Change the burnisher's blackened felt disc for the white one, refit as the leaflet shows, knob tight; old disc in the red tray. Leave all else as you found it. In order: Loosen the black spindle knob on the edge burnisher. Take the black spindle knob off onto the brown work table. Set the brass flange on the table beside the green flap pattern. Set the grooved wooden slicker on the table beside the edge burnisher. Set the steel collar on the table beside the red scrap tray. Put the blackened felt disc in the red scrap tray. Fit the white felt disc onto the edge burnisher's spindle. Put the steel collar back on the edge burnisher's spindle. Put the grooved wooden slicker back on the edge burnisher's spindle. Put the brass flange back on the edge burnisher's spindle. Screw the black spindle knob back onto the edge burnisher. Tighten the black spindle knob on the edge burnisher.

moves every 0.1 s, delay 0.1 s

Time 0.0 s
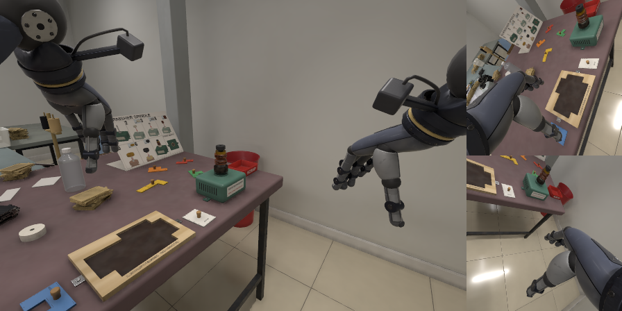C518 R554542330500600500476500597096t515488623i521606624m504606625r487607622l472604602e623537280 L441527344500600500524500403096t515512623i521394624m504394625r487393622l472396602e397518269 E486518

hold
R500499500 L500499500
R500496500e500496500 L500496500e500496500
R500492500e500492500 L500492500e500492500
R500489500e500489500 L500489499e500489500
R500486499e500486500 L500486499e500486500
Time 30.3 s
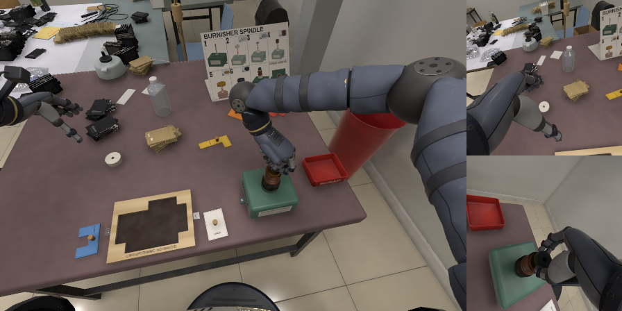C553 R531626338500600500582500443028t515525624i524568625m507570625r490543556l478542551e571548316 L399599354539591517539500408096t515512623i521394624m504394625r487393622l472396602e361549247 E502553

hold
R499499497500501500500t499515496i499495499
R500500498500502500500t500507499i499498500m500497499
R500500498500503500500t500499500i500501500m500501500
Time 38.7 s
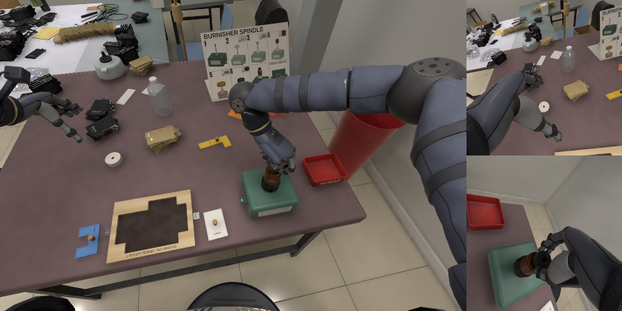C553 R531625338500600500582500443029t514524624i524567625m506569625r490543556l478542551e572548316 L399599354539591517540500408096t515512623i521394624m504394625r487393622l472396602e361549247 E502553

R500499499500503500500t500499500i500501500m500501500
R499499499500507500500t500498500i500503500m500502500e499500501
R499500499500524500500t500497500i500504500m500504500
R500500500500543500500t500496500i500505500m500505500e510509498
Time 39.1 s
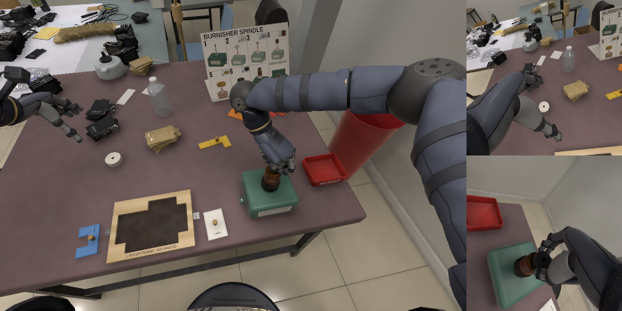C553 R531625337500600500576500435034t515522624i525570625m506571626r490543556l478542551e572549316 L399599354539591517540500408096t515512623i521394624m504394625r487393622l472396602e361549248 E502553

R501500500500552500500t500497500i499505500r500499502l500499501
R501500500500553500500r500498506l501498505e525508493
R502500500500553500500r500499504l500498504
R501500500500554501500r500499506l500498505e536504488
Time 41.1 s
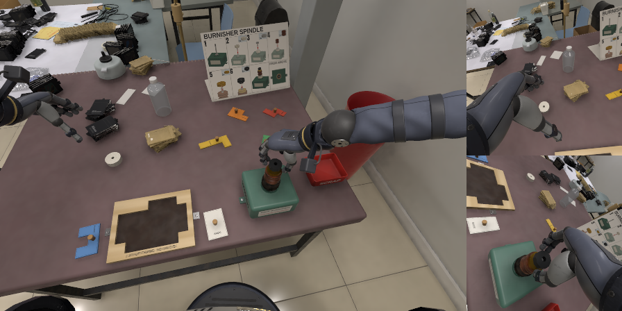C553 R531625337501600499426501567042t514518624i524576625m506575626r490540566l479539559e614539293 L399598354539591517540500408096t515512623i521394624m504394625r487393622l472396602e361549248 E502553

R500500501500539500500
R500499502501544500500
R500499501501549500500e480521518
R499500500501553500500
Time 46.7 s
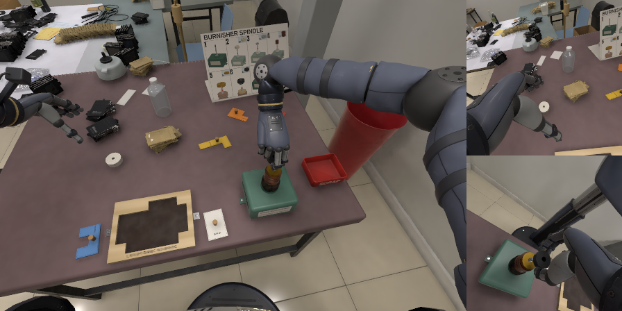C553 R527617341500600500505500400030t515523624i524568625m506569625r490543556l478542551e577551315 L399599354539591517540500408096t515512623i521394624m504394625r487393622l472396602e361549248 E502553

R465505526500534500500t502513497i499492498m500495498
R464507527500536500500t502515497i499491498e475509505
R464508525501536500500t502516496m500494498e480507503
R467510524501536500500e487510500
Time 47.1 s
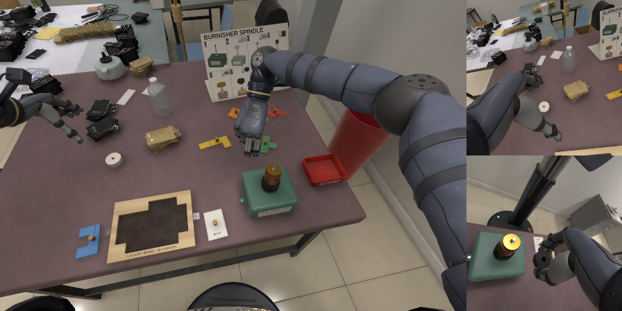C553 R510619353500600499449500414030t515523624i524568625m506568625r490543556l478542551e566555317 L399599354539591517540500408096t515512623i521394624m504394625r487393622l472396602e361549248 E502553

R470513522501537500500i498490497e493510500
R474517520501537500500e499509499
R476523517501537501500e504511499
R478532516501537501500e503514499
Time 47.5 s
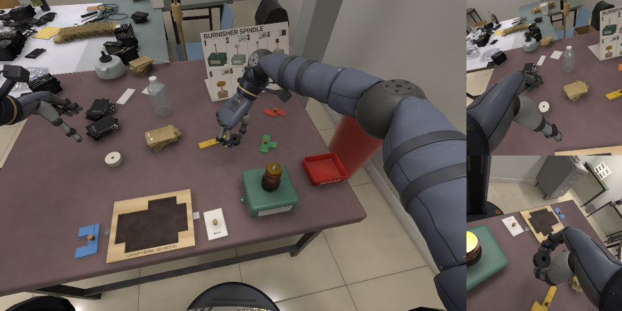C553 R499625361501600499415500448030t515523624i524568625m506568625r490543556l478542551e564560316 L399599354539591517540500408096t515512623i521394624m504394625r487393622l472396602e361549248 E502553

R481541514501536500500
R486548510501534500500
R492553506502532500500
R497555503502530500500e502520495
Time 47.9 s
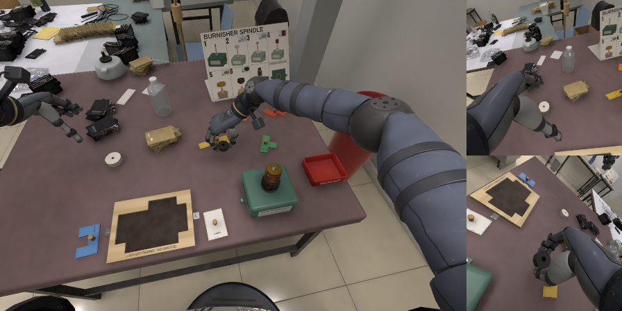C553 R492647367501600499400501504030t515523624i524568625m506568625r490543556l478542551e564569315 L399599354539591517540500408096t515512623i521394624m504394625r487393622l472396602e362549248 E502553

R500553500501526501500e498519495
R501548499501518501500
R501539499501509500500
R500527499501503500500
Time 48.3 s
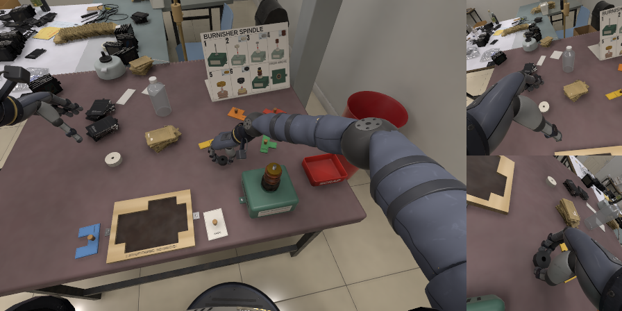C553 R492667367500600499405500532030t515523624i524568625m506568625r490543556l478542551e561578312 L399598354539591517540500408096t515512623i521394624m504394625r487393622l472396602e361549248 E502553

R500515500501501500500t501514497i499491498m500495499
R500507500t501511498i499493499m500497500
Ri499493498
hold
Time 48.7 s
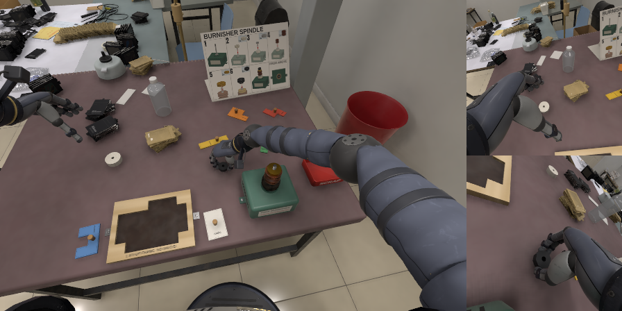C553 R491671367500600500405500533030t515523624i524568626m506569625r490543556l478542551e559582310 L399598354539591517540500408096t515512623i521394624m504394625r487393622l472396602e361549248 E502553

Rm500496499
Rt501507499i499496499m500498499
Rt500501500i500499500m500499500
R501500500500499500500t500499500i500501500m500501500
Rt500498500i500503500m500503500
R500495500500499500500t500497500i500504500m500504500
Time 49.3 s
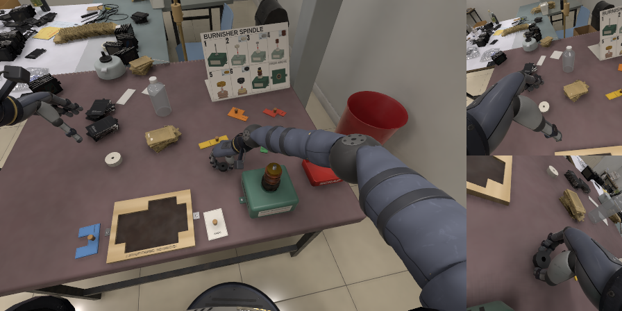C553 R492671367500600500405500532033t515521624i524569625m506570626r490543556l478542551e559582310 L399598354539591517540500408096t515512623i521394624m504394625r487393622l472396602e361549248 E502553

R500484500t500494500i500507500m500507500r500499501l500499501
R500471500t500494500i500507500m500506500r500497503l501498503
R500460499500502500500i500506500m500506500r500498506l501498505e517461511
R500452499500504500500m500503500l500499504e515452512
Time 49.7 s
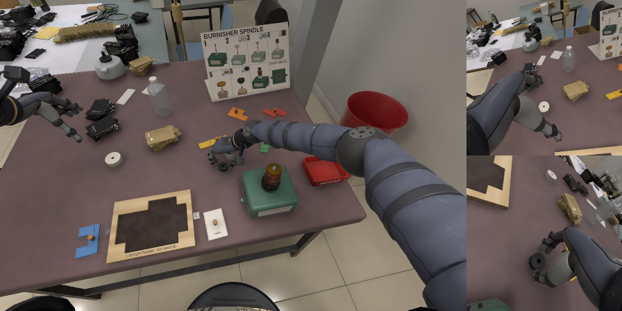C553 R491659367500600501405500532048t515515624i524578625m506578626r490540559l479539554e564572314 L399598354539591517539500408096t515512623i521394624m504394625r487393622l472396602e361549248 E502553

R501449500499505500500r500500503e513452509
R502450498499506500500r500500502l500500502e514457505
R506451496500507500500r500500502e519460501
R511452492500507500500r500500502l501500502e522458497
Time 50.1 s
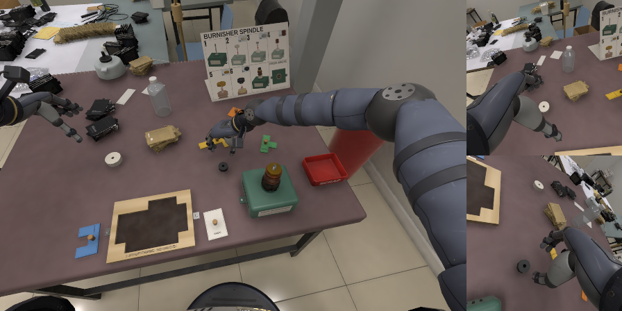C553 R493637366500600501409500541050t515514624i524579625m506579626r490540563l478539557e572551316 L399598354539591517539500408096t515512623i521394624m504394625r487393622l472396602e362549248 E502553

R518455487499508500500r500500502e521452494
R524461482499509500500r500500502l500500502e522451490
R531470477499509500500e531462485
R536479473499508500500l500500501e541478481
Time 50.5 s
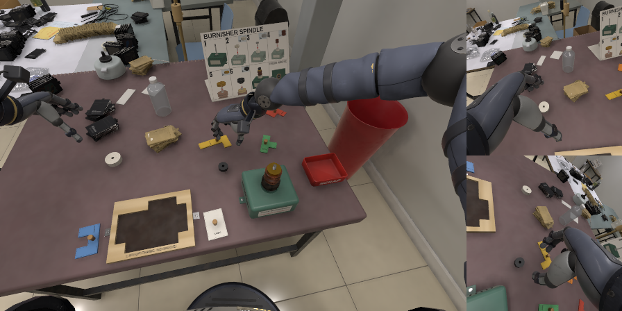C553 R503621359500600501415500552050t515514624i524579625m506579626r490540566l478539559e583532311 L399599354539591517539500408096t515512623i521394624m504394625r487393622l472396602e362549248 E502553

R539488471499508500500e549496478
R541494471499508500500e552508475
R542497470499508500500
R539500472500507499500
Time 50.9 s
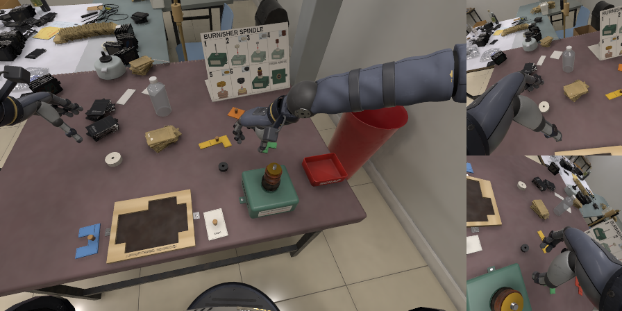C553 R520617345499600500422499562050t515514624i524579625m506579626r490540566l478539560e604532300 L399598354539591517539500408096t515512623i521394624m504394625r487393622l472396602e361549248 E502553

R531503476500505499500
R523509482499504500500e525515481
R513516490e515521490
R506517497e506517497
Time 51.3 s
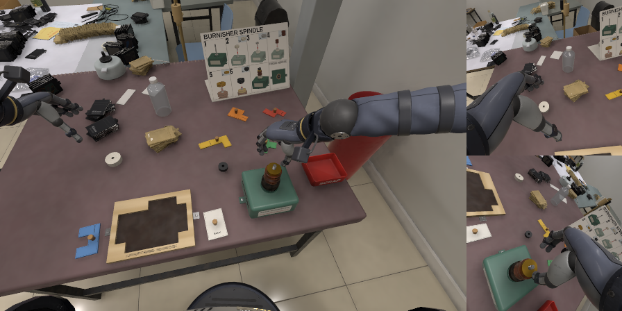C553 R530619338499600500426499567050t515514624i524579625m506579626r490540566l478539560e615538292 L399599354539591517539500408096t515512623i521394624m504394625r487393622l472396602e361549248 E502553

hold
hold
hold
R500500499
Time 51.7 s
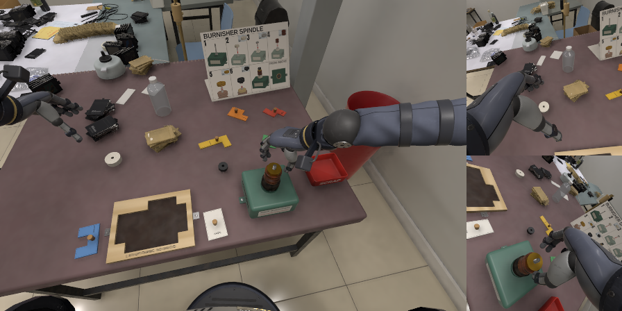C553 R531622337500600500425500567050t515514624i524579625m506579626r490540566l478539560e616539292 L399598354539591517539500408096t515512623i521394624m504394625r487393622l472396602e361549248 E502553

R500504500
R500512500
R500517500
R500515499
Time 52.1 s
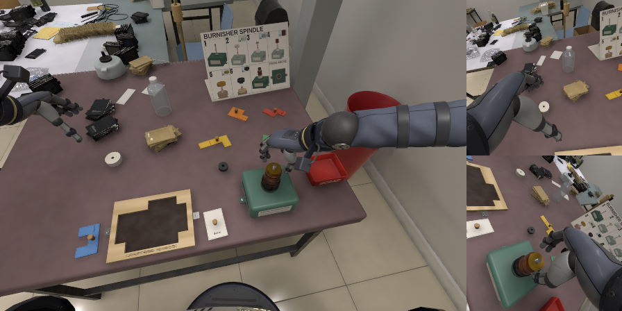C553 R531626337500600500425500567050t515514624i524579625m506579626r490540566l478539560e615542292 L399598354539591517540500408096t515512623i521394624m504394625r487393622l472396602e361549248 E502553

R500510499t500507500i500493500m500493500
R500506500t500512500i500488500m500488500
Rt500512500i500488500m500488500
Rt500502499i499499499m500499499
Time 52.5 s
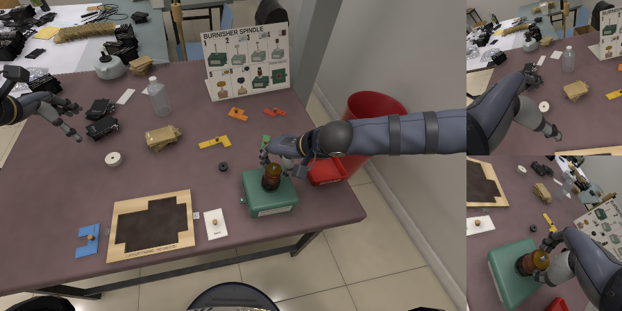C553 R531629337500600500425500567035t515521625i524571626m506572626r490540566l478539560e615544293 L399598354539591517540500408096t515512623i521394624m504394625r487393622l472396602e361549248 E502553

R501501499t501508498i499499499m500497498r500500498l501500498
Rt501515496i499495498m500494497r500500497
Rt501515496i499493498m500492497r500500497l501500497
Rt501515497i499491499m500490497r500500497
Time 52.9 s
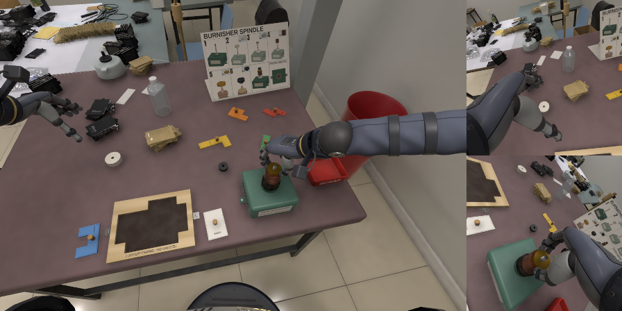C553 R531630337500600500425500567034t515523624i524572625m506573625r490540564l479539558e615545293 L399598354539591517540500408096t515512623i521394624m504394625r487393622l472396602e361549248 E502553

R500499500i499491499r500500497l501500497
R501489500r500500497
R501477500r500500497l500500498
R498471504r500501497l500500498
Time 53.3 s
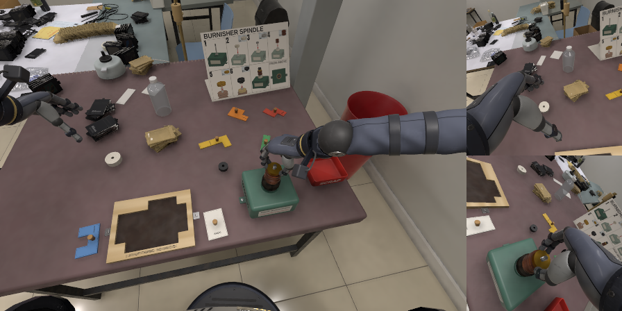C553 R531625337500600500425500567033t515523624i524571626m507571625r490540560l479539554e616542292 L399598354539591517539500408096t515512623i521394624m504394625r487393622l472396602e361549247 E502553

R495473509e495478502
R489484522t501516496r500501498l500501498
R483497535
R478506543
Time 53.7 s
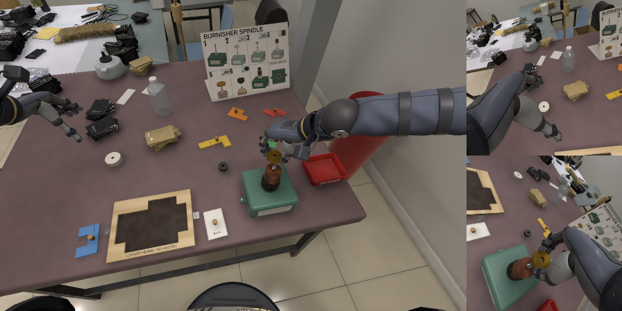C553 R527618347500600500425500567033t515523624i524570626m507571625r490541557l479540552e609536297 L399598354539591517540500408096t515512623i521394624m504394625r487393622l472396602e361549248 E502553

R477510546r499501499l500501499
R478517545e463513526
R480523542
R483532536r500502499l500501500
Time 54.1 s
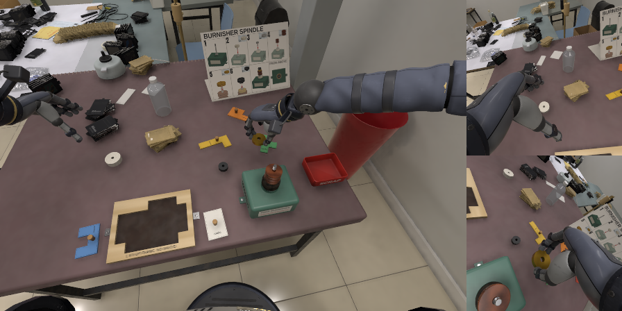C553 R518624364500600499425500566033t515523624i524570626m507571625r490542556l478541551e594542308 L399598354539591517540500408096t515512623i521394624m504394625r487393622l472396602e361549248 E502553

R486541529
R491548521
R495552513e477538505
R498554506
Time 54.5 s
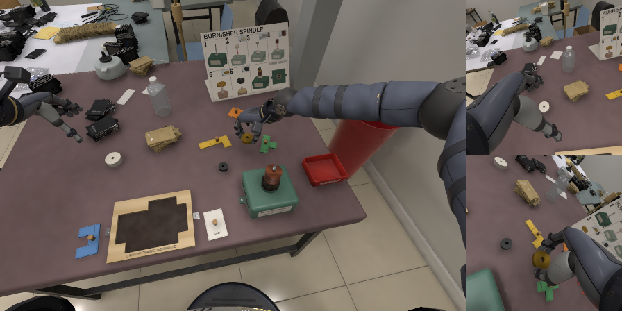C553 R513643375500600499425500567033t515523624i524570626m507571625r490543555l478542551e582559312 L399599354539591517540500408096t515512623i521394624m504394625r487393622l472396602e361549247 E502553

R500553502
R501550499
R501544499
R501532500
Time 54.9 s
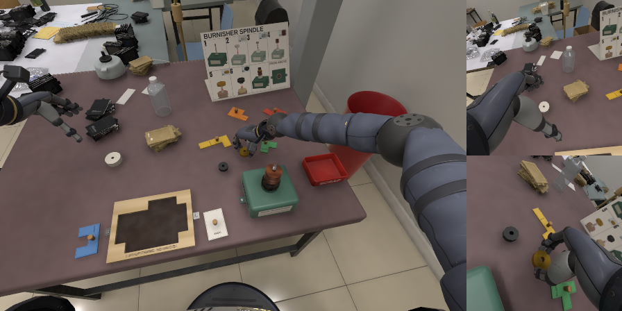C553 R512666376499600500425500567016t516534622i523564624m506565623r490543555l478542551e575576310 L399598354539591517540500408096t515512623i521394624m504394625r487393622l472396602e361549248 E502553

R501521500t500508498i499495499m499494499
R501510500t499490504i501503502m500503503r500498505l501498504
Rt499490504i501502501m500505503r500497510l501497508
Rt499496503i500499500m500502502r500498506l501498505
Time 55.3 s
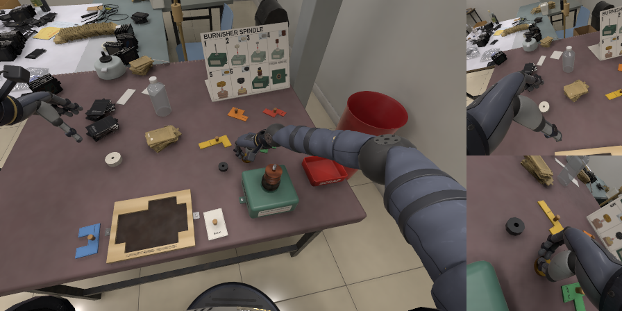C553 R512670378499600501426499567008t516539621i523564625m506561623r490542559l478540554e573581310 L399598354539591517540500408096t515512623i521394624m504394625r487393622l472396602e361549248 E502553

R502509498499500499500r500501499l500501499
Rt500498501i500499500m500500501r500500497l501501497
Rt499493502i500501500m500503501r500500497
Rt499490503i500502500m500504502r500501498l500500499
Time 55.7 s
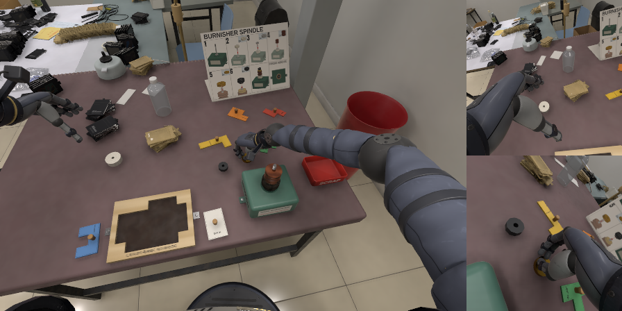C553 R512670378499600501426499567005t516541621i523562625m506560623r490541560l479540555e573580310 L399598354539591517540500408096t515512623i521394624m504394625r487393622l472396602e361549248 E502553

R503499497i500502500r500501500e503492502
R503486497t499491503r500500501l500500501
R501468499500501500500t500491502i501504501m501505501r500500502
R500453500t500487501i501511501m501511501r500500502l500500502
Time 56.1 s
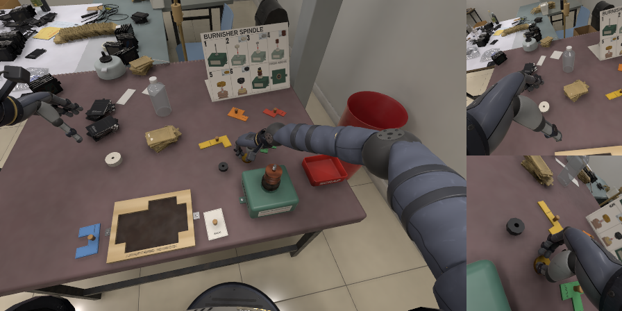C553 R512664376500600500426500567020t515530624i523565625m506565625r490541561l479540555e576573311 L399599354539591516539500408096t515512623i521394624m504394625r487393622l472396602e361549247 E502553

R500447499500502500500t500483500i500516500m500516500r500501503l500500503e513455508
R500447498499503500500t500485500i500514500m500514500r500500502e513455504
R502448496499503500500m500508500r500500502e514459501
R504449492499503500500t500496500l500500501e517460498
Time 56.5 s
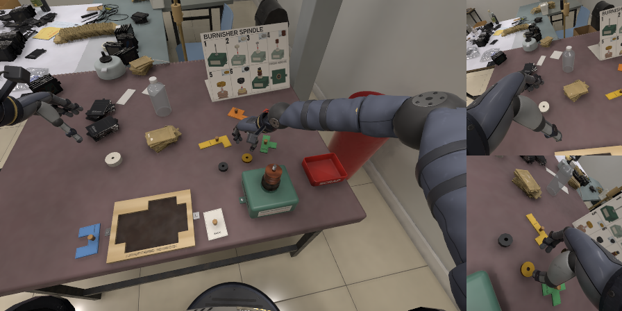C553 R513641376500600500428500570054t515512624i524582625m506582625r490542563l478540558e583554313 L399599354539591517539500408096t515512623i521394624m504394625r487393622l472396602e361549248 E502553

R508452484500503500500r500499502e520459493
R512457476500504500500e524460488
R516465467499505500500l501499501
R519474461499505500500r500499501
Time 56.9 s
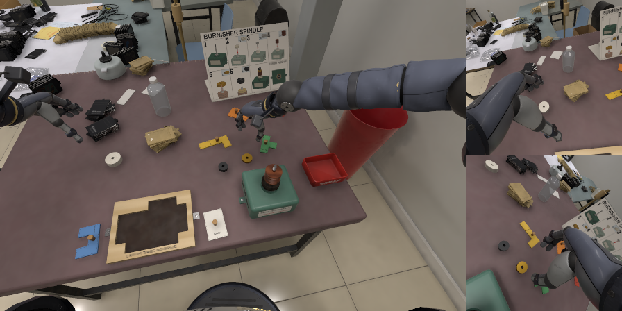C553 R517622366500600501433499574056t515511624i524582626m506582625r490541565l478540559e593537308 L399598354539591517539500408096t515512623i521394624m504394625r487393622l472396602e361549248 E502553

R521483457499504500500
R523491454499504500500
R522496455499504500500
R520500458499504499500e527503478
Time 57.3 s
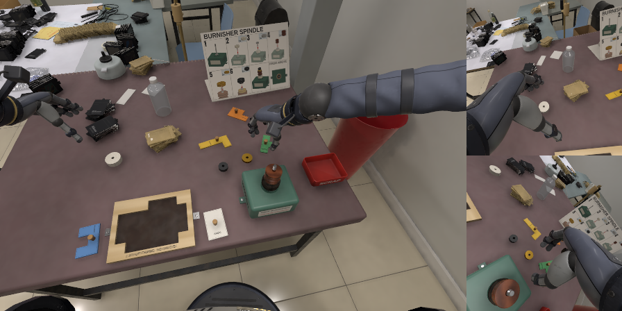C553 R526617349499600501437499578056t515511624i524582626m506582625r490540566l479539559e609534297 L399598354539591517539500408096t515512623i521394624m504394625r487393622l472396602e361549248 E502553

R515510469499503499500e519508485
R508522482e511515494
R504531492e503522501
R501534498e499525504
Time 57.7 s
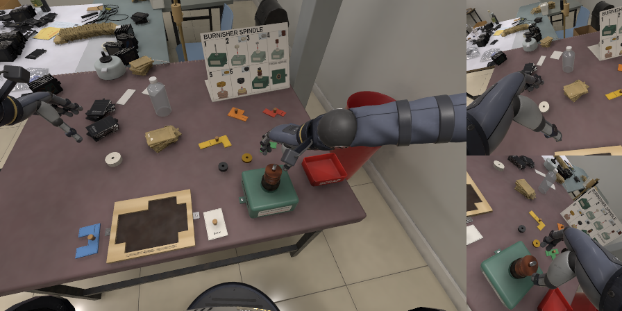C553 R531623338500600500440500580056t515511624i524582626m506582625r490540566l479539559e614541294 L399598354539591517540500408096t515512623i521394624m504394625r487393622l472396602e361549248 E502553

R500528500e498520504
R500517500t500503500i500498500m500497500e498511503
R500509499t500511500i500489500m500489500e500506501
R500505499t500512500i500488500m500488500e501503500
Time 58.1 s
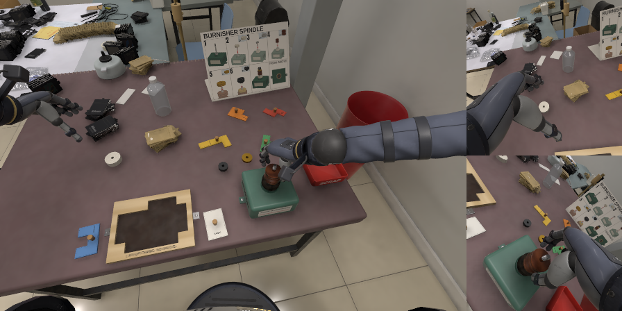C553 R531633337500600500440500580053t515513624i524581626m506580625r490540566l479539559e613547295 L399598354539591517540500408096t515512623i521394624m504394625r487393622l472396602e361549248 E502553

Rt500501500i499500500m500499500e500502500
Rt500504499i499499499m500499499r500500499l500500499
Rt501512498i499496499m500496498r500500497l500500497
Rt501515497i499493499m499493498
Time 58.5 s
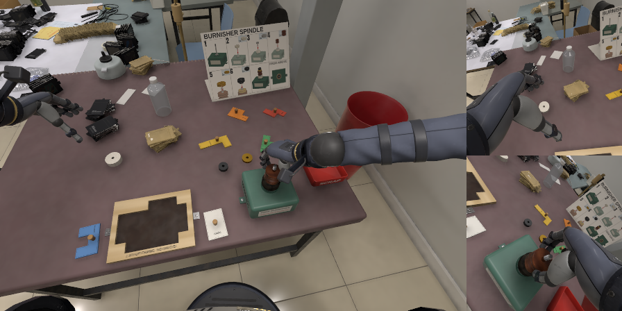C553 R531633337500600500440500580043t515518624i524577625m507576625r490540565l479539559e613547295 L399599354539591517540500408096t515512623i521394624m504394625r487393622l472396602e361549248 E502553

R501499500r500500497l501501497
R500490500t501516497i499489499m500490498r500500497
R500478500r500500497l501501498
R501466500r500500497l500500498e502476495
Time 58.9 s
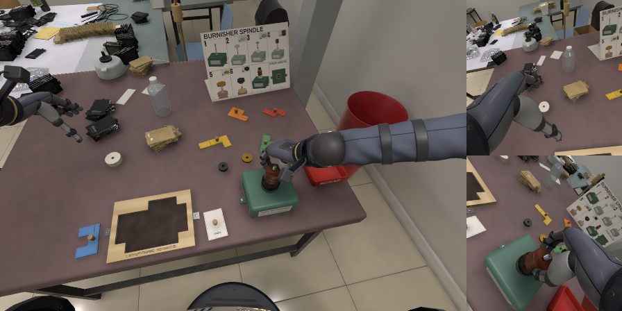C553 R531629337500600500440500580041t515520624i523576626m506575625r491540561l479540555e614544294 L399598354539591517539500408096t515512623i521394624m504394625r487393622l472396602e361549247 E502553

R500459499t500516497r500500497l500500498e503469493
R497461500e500471495
R493467501r499501498l500501498e495477499
R481481503500500500500e486487510
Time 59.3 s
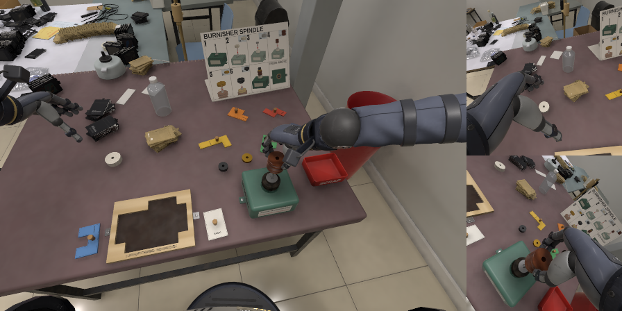C553 R530613338500600500440500580041t515519624i523575626m507575625r490540558l479540552e614532292 L399598354539591517540500408096t515512623i521394624m504394625r487393622l472396602e361549248 E502553

R468495506e474498522
R458506508i500491498r500501499l500501499e466506529
R453512509e459510531
R453520508e458515529
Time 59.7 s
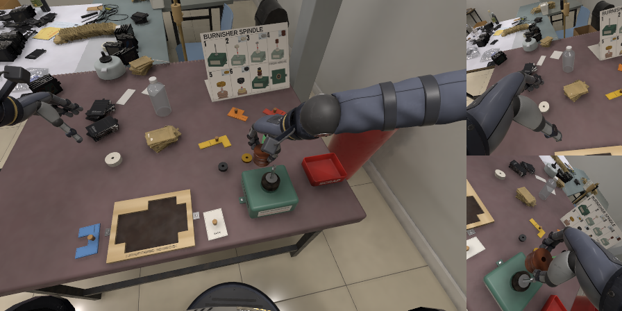C553 R515613340500600500440500580041t515519624i524575626m507575625r490541557l478542551e600533303 L399598354539591517540500408096t515512623i521394624m504394625r487393622l472396602e361549248 E502553

R457527507i499492499r500502499e460523525
R465535506e464529520
R473542505e471535514
R482548503e478539508 Le500504500
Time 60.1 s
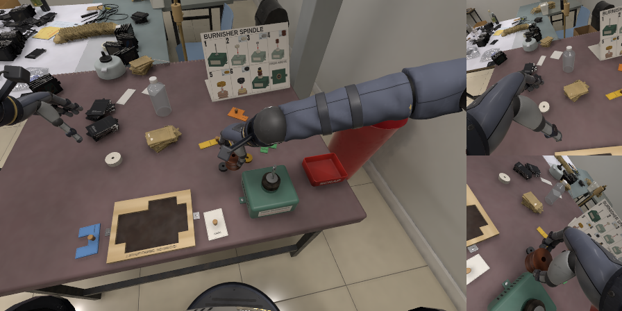C553 R497629344500600500440501580041t515519624i524575626m507575625r490543556l478542551e584545313 L399598354539591517540500408096t515512623i521394624m504394625r487393622l472396602e361549248 E502553

R490551502e484540504
R496551501e489539500
R500552499e491541497
R502548499e494537495
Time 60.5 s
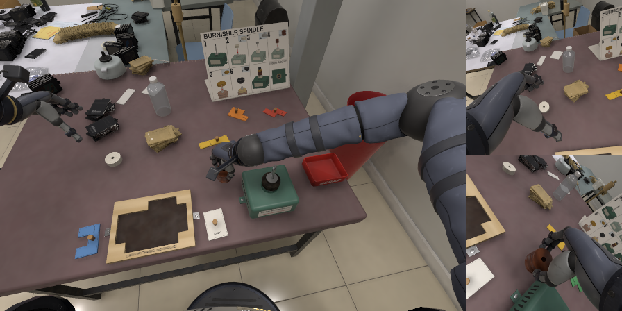C553 R493651344500600500440500580041t515519624i524575626m507575625r490543556l478542551e577562314 L399598354539591517540500408096t515512623i521394624m504394625r487393622l472396602e361549248 E502553

R502541499e495531494
R501530500e495523495
R501519500t502517496
R501509499
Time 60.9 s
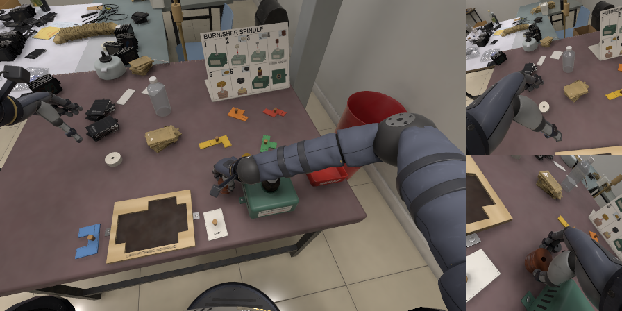C553 R494664344500600500440500580041t515519624i524575626m507575625r490543556l478542551e575573312 L399598354539591517540500408096t515512623i521394624m504394625r487393622l472396602e361549248 E502553

hold
hold
R500501500
Rt501514498i499493499m499493498
Rt501506499i500497499m500497499
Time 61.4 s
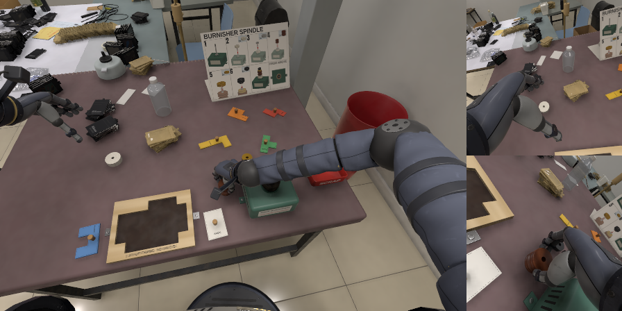C553 R494666344500600500440500580041t515519624i524575626m506575625r490543556l478542551e575573312 L399598354539591517540500408096t515512623i521394624m504394625r487393622l472396602e361549248 E502553

R500500500500499500500t500499500i500501500m500501500
Rt500499500i500502500m500502500
Rt500498500i500503500m500503500
R500490500t500497500i500504500m500504500
R500477500t500499500i500499500m501500500r500499502l500499501
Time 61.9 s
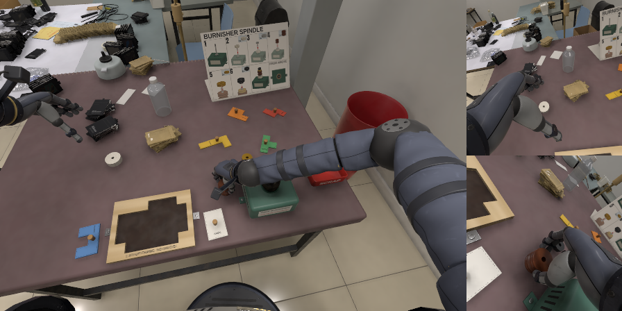C553 R494664344500600500440500580048t515516624i524579625m507579625r490543556l478542551e576572312 L399598354539591517539500408096t515512623i521394624m504394625r487393622l472396602e361549248 E502553

R500463501t500501500m500498500e506471506
R501454500r500498506l500498505e508463506
R502450500r500499504l500499503e509462504
R503449499l501498504e509460502
